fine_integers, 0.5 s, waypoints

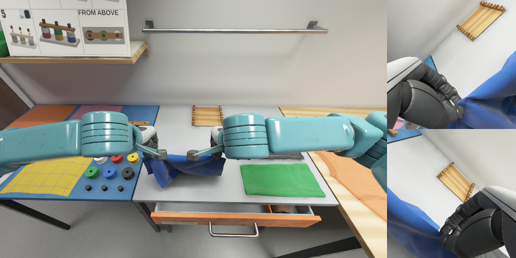R 444 -68 915, -1 0 -100, 100 -1 -1, 0, tips 16 43 122, 21 55 125, 5 53 124. L 447 127 915, -1 0 -100, -100 1 1, 0, tips 16 -42 122, 21 -57 125, 4 -57 124. Base. Head 0 45. Camera 179 0 1293, 71 0 -71, 0 -100 0
44445,-6776,91537,-22265,-22020,85,0,1591,4320,12248,2136,5501,12472,477,5328,12350,44715,12659,91496,22013,-22274,-166,0,1643,-4224,12247,2129,-5682,12459,411,-5697,12372,0,0,0,9,7846

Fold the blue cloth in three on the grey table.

46945,-6773,95037,-22651,-22400,-607,78,1681,5327,11858,2000,4735,12173,387,5218,12348,47215,12661,94996,22363,-22630,649,97,1648,-5167,11882,2053,-4923,12181,420,-5504,12281,18,17,-3,26,7840
